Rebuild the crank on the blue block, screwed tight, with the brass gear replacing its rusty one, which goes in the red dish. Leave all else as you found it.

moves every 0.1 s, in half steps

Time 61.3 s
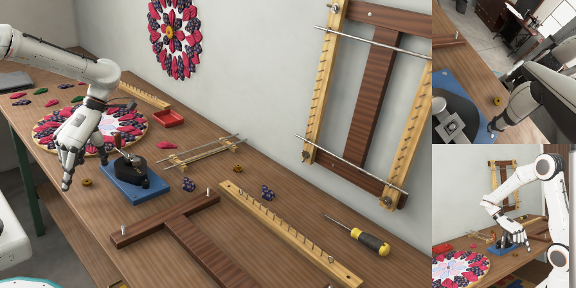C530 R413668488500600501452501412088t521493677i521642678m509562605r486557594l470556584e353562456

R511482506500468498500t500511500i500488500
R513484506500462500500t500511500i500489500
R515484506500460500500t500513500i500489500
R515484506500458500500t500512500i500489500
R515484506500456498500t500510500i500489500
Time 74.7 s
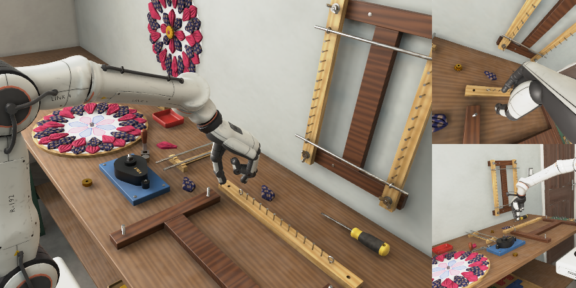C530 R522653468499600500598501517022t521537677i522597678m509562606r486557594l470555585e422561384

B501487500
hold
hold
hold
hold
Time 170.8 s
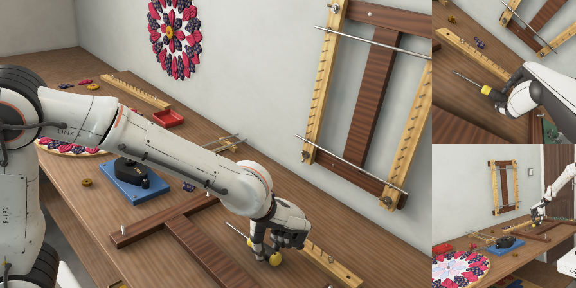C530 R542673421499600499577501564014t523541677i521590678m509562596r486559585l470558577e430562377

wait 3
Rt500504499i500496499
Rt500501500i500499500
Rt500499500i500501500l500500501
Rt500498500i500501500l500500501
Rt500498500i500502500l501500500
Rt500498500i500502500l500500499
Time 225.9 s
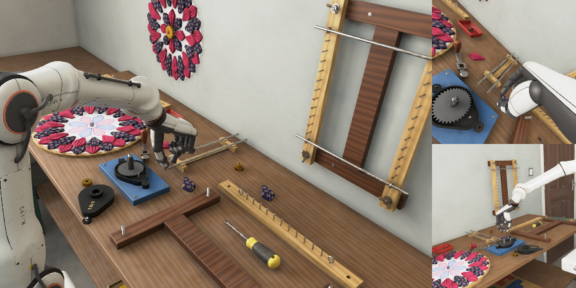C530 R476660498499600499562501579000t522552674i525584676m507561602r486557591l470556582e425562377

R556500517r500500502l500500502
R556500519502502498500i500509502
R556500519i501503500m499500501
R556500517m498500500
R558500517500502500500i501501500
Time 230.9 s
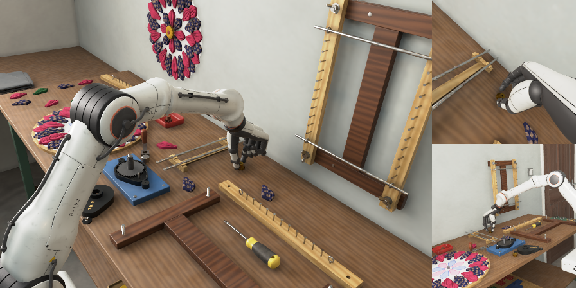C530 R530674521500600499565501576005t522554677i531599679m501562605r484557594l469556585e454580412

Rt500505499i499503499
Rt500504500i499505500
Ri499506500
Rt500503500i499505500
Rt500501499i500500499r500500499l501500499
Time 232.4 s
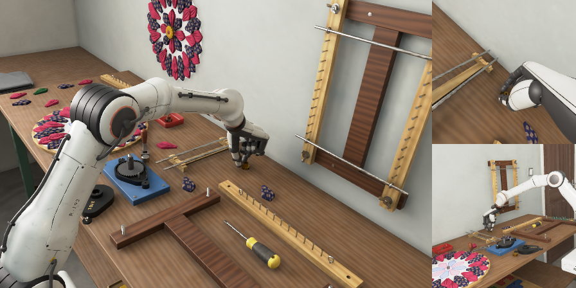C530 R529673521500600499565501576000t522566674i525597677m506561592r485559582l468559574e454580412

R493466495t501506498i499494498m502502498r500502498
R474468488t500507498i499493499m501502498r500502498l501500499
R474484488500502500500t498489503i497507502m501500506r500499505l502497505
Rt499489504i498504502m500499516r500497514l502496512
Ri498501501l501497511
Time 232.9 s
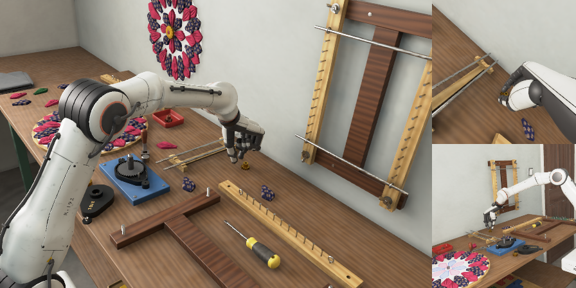C530 R525668519500600500566500576000t521562675i523597678m508562598r485558587l470556579e451577409

R500498498500500500500t500498501m501500508r500499507
Ri499496500m500500502
Ri500496500
Ri500496500
Ri501495500
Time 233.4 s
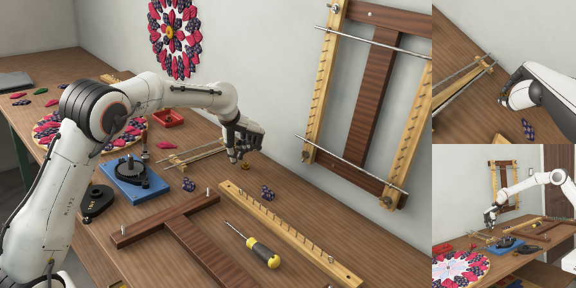C530 R526668519500600499566500576000t521560676i522592678m508561606r485557594l469555585e451577409

Ri501495500
Ri501495500
Ri500495500
Ri500495500
Ri500495500
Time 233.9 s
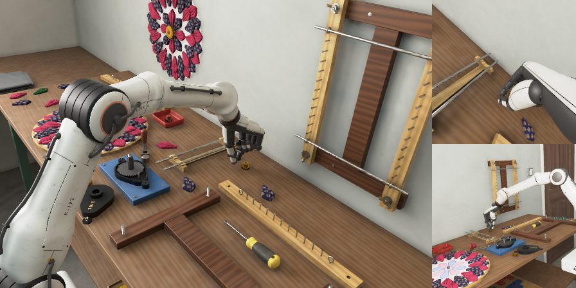C530 R526668519500600499566500576000t521560676i523584678m508561606r485557594l469555585e451577409

Rt500498500i500496500
R500490498t500488500i499503500
R502480498t500482500i499510500
R508478499t500484500i498511500
R516484498i499508500
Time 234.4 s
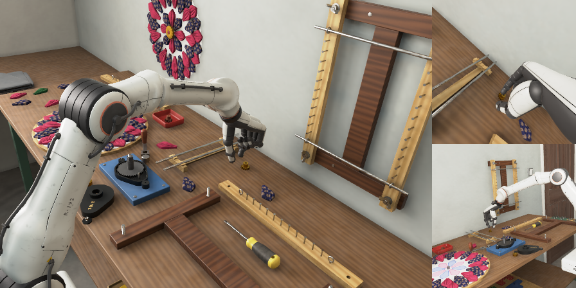C530 R526665519500600499566500576011t521543676i523589678m508562606r485557594l469555585e451577409

R524490502
R526494502502498500500
R526496502
R526494502i500501500
R524494502
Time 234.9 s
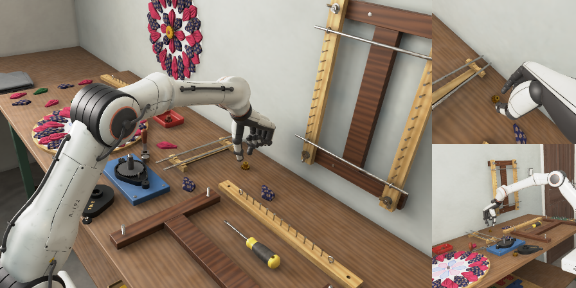C530 R534664521500600500565500576016t521540676i523592678m508562606r485557594l469555585e454580411

R522496501
R516496500i500501500m499500500
R508496499
hold
R502496498i500501500m499500499
hold
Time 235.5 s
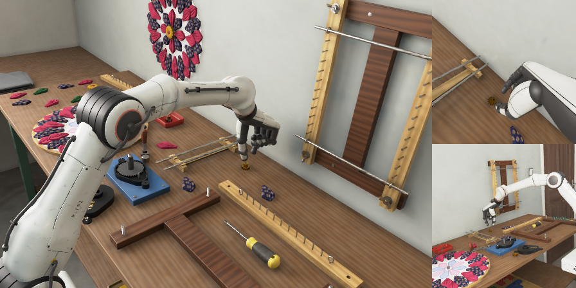C530 R537664521500600500565500576016t521540676i523592678m507562606r485557594l469555585e457582412

Ri501501500m498500499
hold
R494508499i501501500
R489522504i501501500m499500500
R489530506i501501500m499500500
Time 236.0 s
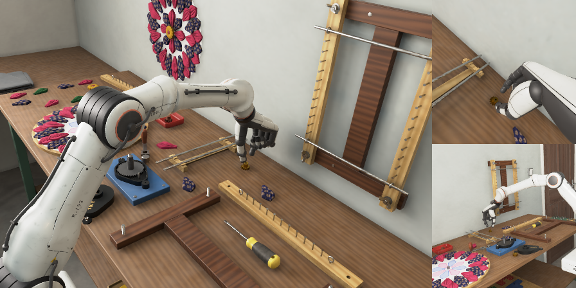C530 R536667522500600500565500576016t521540676i526592678m505562606r485557594l469555585e456582412

R491530503i501501500m499500500
R496528501m499500500
R498526500m499500500
R498520498i500501500m499500500
Ri501501500m499499500
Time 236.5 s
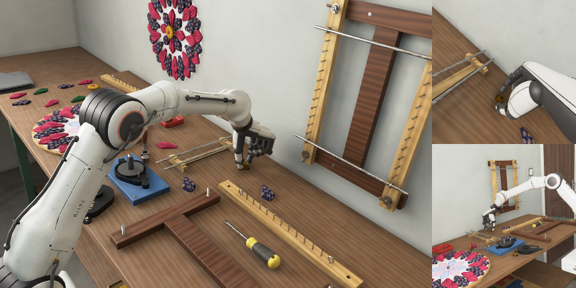C530 R535674522500600500565500576017t521540676i527593678m504562606r485557594l469555585e457583414

Rm498499500
R500496498
Ri499504500
Rt500505500i499499500
Ri499494500
Rt500504500i500493500
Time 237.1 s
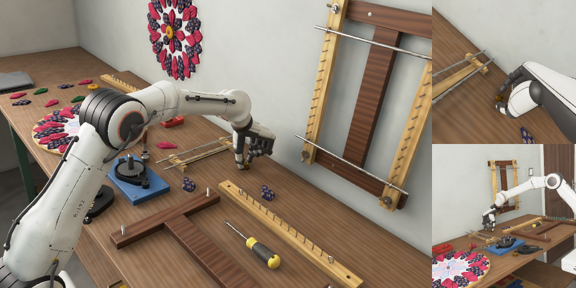C530 R535674523500600500565500576013t521544677i528594678m503561605r485557594l469555585e457583414

Rt500503499i500500499m499501500r501500499
Rt501516496i502489496m499501498r501501497l501501497
Rt500500501i499500500m499501501r500501500l501500500
Ri499499501r500500501
Rt500504499i498500499m501500500r500499500l500500501
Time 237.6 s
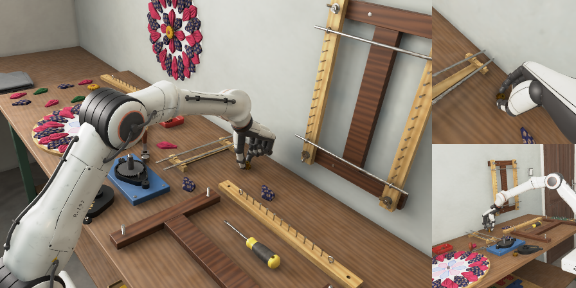C530 R535674523500600500565500576007t522548677i530590678m502561604r486557593l470555584e457583414

Rt502520493i500484494m502500496r500500496l500500497
Rt500496500i496504501m503501501r500500501l500500501
Rt500498501i496506501r500500501l500500501
Rt501507498i498495498m502501499r500501499l500501498
Rt503527489i502475490m502500495r500500496l501501496
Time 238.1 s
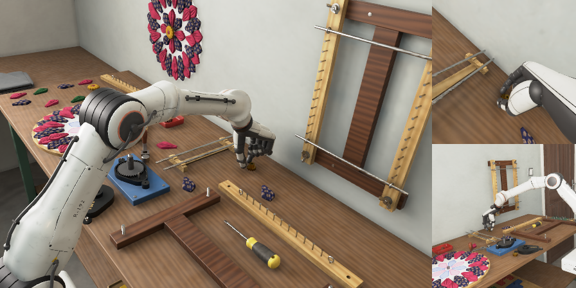C530 R535674523500600500565500576000t522556674i526588676m506562604r486557592l470556583e457583414

Rt503526488i502474490r500500496l501501496
Rt498482505i495514504m501500504r500500503l500499503
Ri493513505m501500506
Ri495510504
Ri498500501
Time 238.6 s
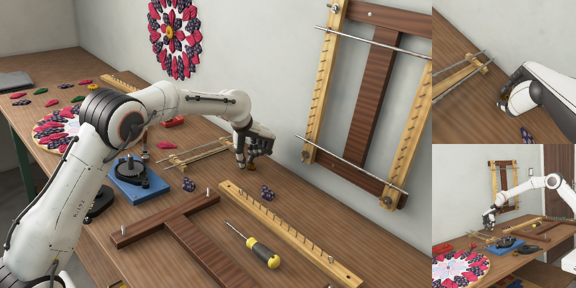C530 R535674523500600500565500576008t521547676i523592678m508562605r486557593l469555584e457583414

Rt500503499i500495499
Rt500499500i500497500
hold
hold
Rm499500500
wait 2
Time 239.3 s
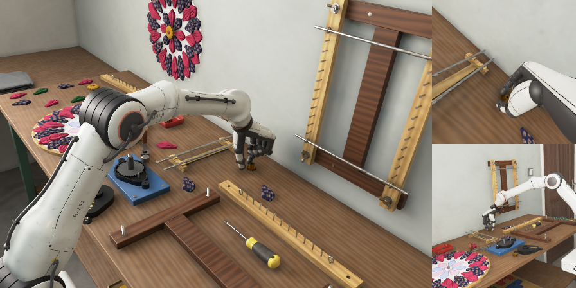C530 R535674523500600500565500576008t521546676i523588678m507562606r486557593l469555584e457583414

R504490499i501500500m499500500
R510480501
R518480499
R523490493i501500500
R522502491
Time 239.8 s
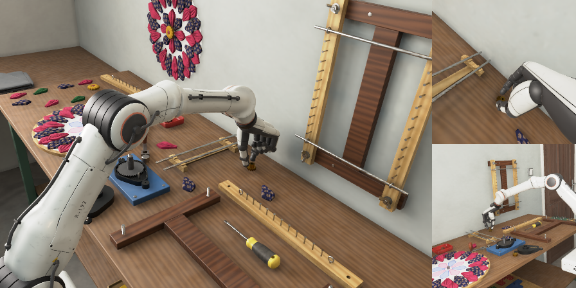C530 R539671523500600500565500576008t521545676i525587678m507562606r486557593l469555584e459584414

R511512494
R505514495
R501508496
R500500498
Rm499500500
hold
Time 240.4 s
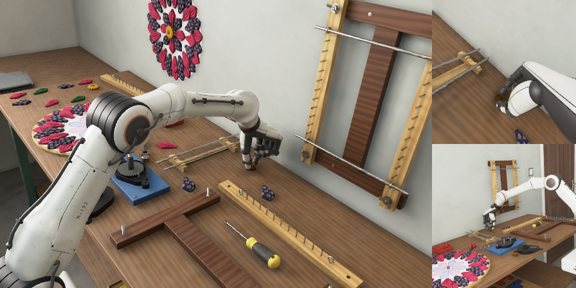C530 R540674522500600500565500576008t521545676i525587678m506562606r486557593l469555584e460585414

hold
Rt500503500i500497500
Rt500504500i500496500
Rt500504500i500496500
Rt500504500i501495500
Rt500503499i500497499
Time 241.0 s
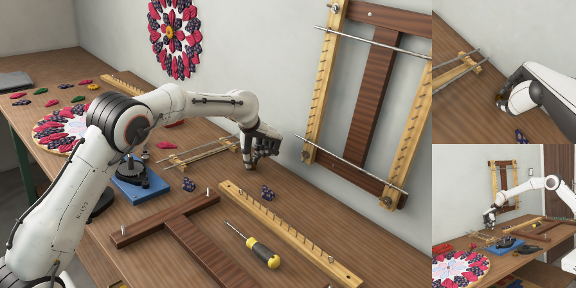C530 R540674522500600500565500576004t521548677i526584679m506562606r486557593l469555584e460585414

Rt501508498i500492497m501500496r500500497l501501497
Rt501514496i500487495m501499495r500500496l501501496
Rt502514495m501500495r500500496
Rt502515495i501486495m501500495r500500496l501501496
Ri501486495m501500496r500500496
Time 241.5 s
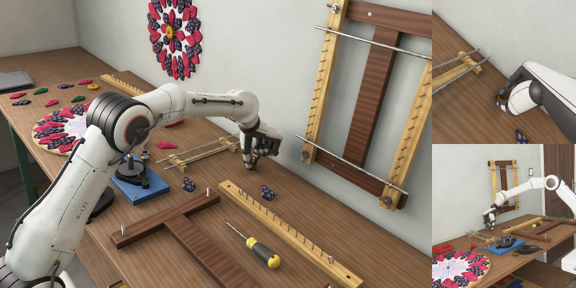C530 R540674522500600500565500576001t521550676i525582678m507562599r486557588l470557580e460585414

R498496498m501500496r500501496l501501497
R498488498t502514496i500486495m501500496r500501496l500501497
R500478498m501500496r499501496l500501497
R500474498m501500496r499501496l500501497
R500478498m501501496l500501497
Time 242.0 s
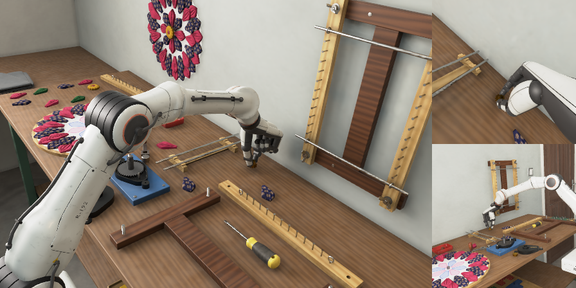C530 R540671522500600500565500576001t521550676i524582678m509562593r486558582l470559574e459585414

R498486498
R500492498t501514496m500502498r500502498l500501499
hold
hold
R495496495
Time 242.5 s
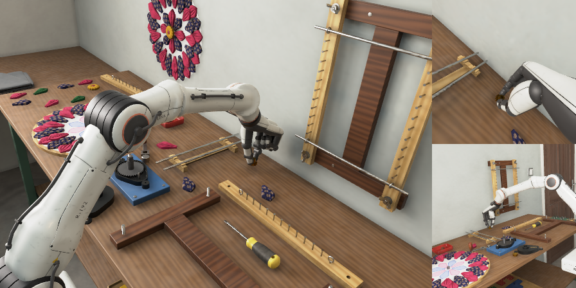C530 R540669522500600500565500576002t521550676i523582678m509564589r486560580l469560572e459585414

R475494488500502500500
R454490483500504500500
R442488479500506500500
R439490477500506500500
R439492477500506500500
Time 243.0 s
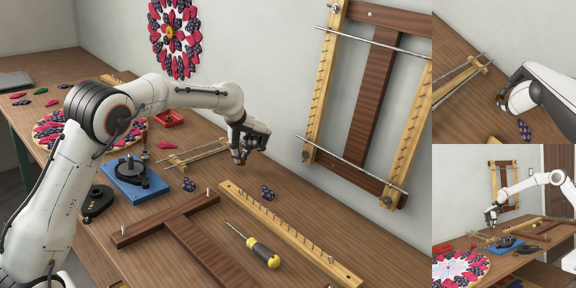C530 R530667518500600501567499574002t521550676i523582678m509564589r486560580l469560572e451577408

R443490477498506500500
R440490479498506502500
R442490479498506502500
R443490477498506502500
R441490477500506502500
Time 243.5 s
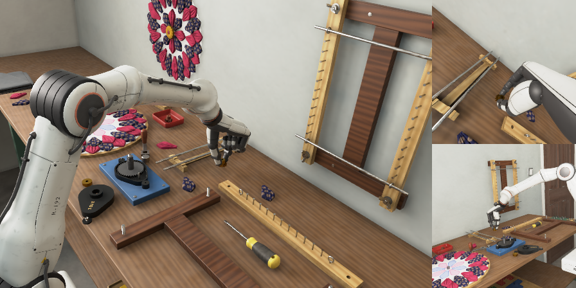C530 R513665512500600501572499569002t521550676i523582678m509564589r486560580l469560572e441570400

R439490477500506502500
R439490477498506500500
R441490477498506500500t500514496r499501500
R440490479498506502500
R441490477498506502500
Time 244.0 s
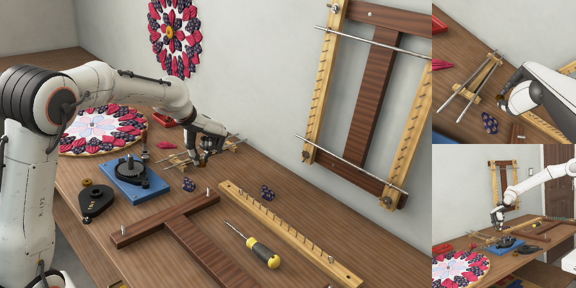C530 R496663507501600501576499565002t519550676i523582678m509564589r485561580l469560572e433565392

R441490477498504502500
R441492477500504502500
R440492479500506502500
R442490479498506502500
R442490479498506502500
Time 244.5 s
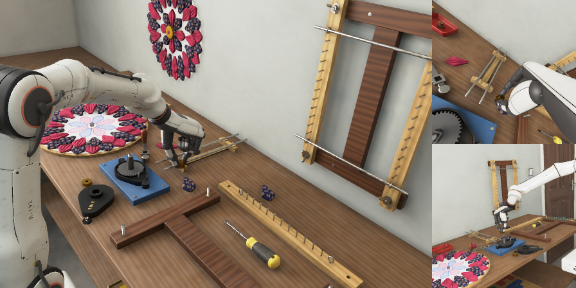C530 R480661501501600501580499560002t519550676i523582678m509564589r485561580l469560572e427563383

R443490477498506502500
R441492477498506502500
R441490477500506502500
R441492477500506502500
R441490477498506502500
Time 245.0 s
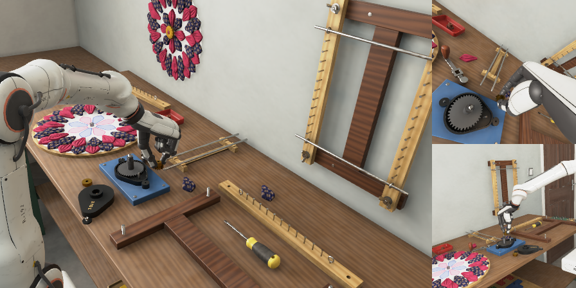C530 R464659495500600501583499555002t519550676i523582678m509564589r485561580l469560572e423561375

R440492479498504502500
R448498480498504502500
R460504484498504502500
R477508490
R492508497
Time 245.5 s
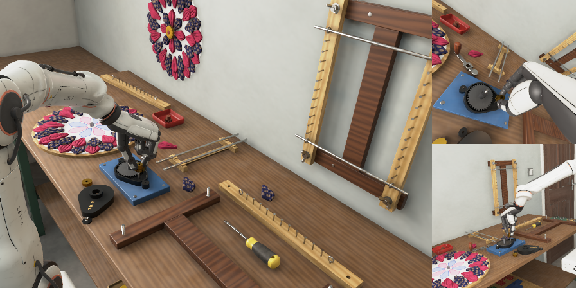C530 R452659491501600500585499552002t519550676i523582678m509564589r485561580l469560572e422561372

hold
hold
hold
R500500498
R500500498500502500500
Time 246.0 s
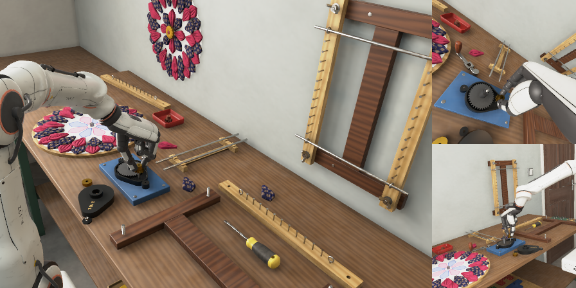C530 R452660491500600500585500552002t519550676i523582678m509564589r485561580l469560572e422561372

R501502496500508500500
R501506496500514500500
R500506498500512500500
R500504498
R500504498
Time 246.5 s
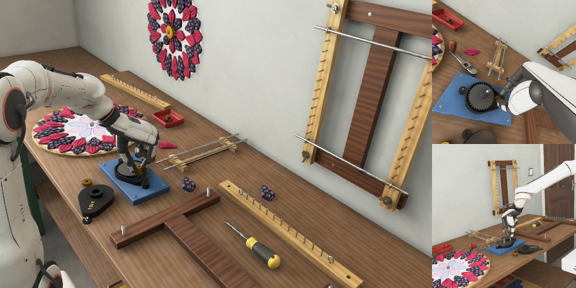C530 R452661491500600500589500545002t519550676i523582678m509564589r485561580l469560572e422561374

R500508498
R500512498
R500514498
R501512496502506500500
R500508498502508500500
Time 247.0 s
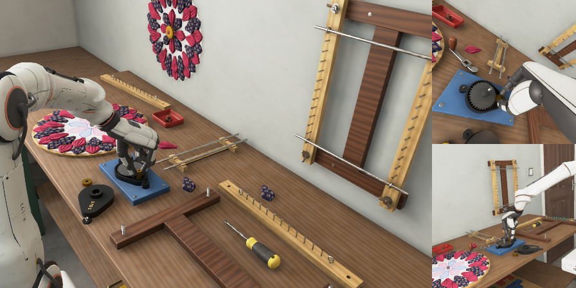C530 R452665491500600500590500544002t519550676i523582678m509564589r485561580l469560572e422561376

R502504498500496500500
R502504498500484500500
R502502498500492500500
R500500498500504500500
R500500498500506500500
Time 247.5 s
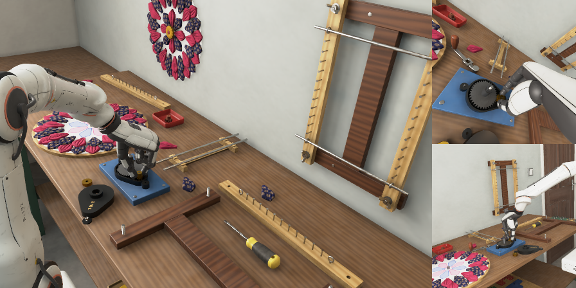C530 R452666491500600500589500547002t519550676i523582678m509564589r485561580l469560572e422561376

hold
hold
hold
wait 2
R502500498
hold
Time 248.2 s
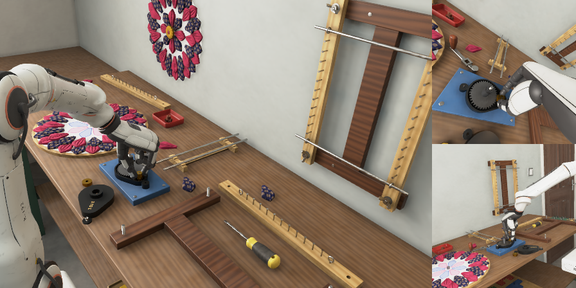C530 R452666491500600500589500546002t519550676i524582678m509564589r485561580l469560572e422561376

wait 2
Rt501508498i501493498
Rt499500500i500499500
Rt500499500i500501500
Rt500498500i500502500
Rt500498500i500502500
Rt500497500i500503500
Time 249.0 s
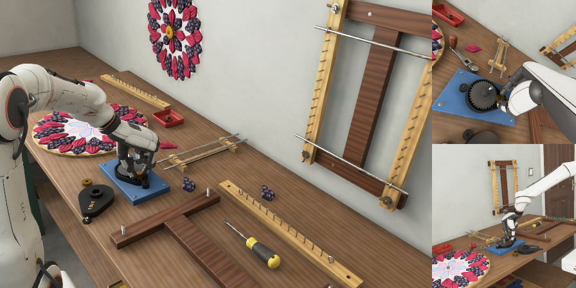C530 R452666491500600500589500546005t519548676i524584678m509564589r485561580l469560572e422561376

Rt500495500i500503500
Rt499494500i499503500
hold
Rt499496500i499503500r501500500l499500500
R500494498
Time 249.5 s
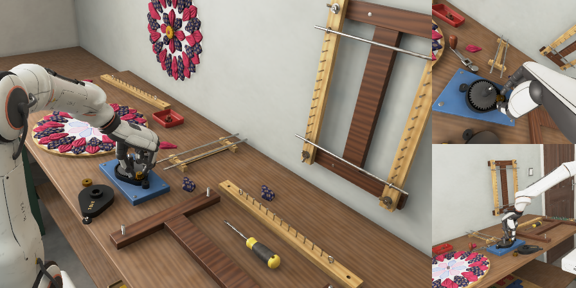C530 R452666491500600500589500546010t519544676i523586677m509564589r486561580l468560572e422561376

R500482498
R500470498t500500501
R500468498t502501500m500497505r499499502l501500503
R500476498t502502500m500499505r499497509l501498505
R502488498t502501500i499500500m499499510r500498506l502496508
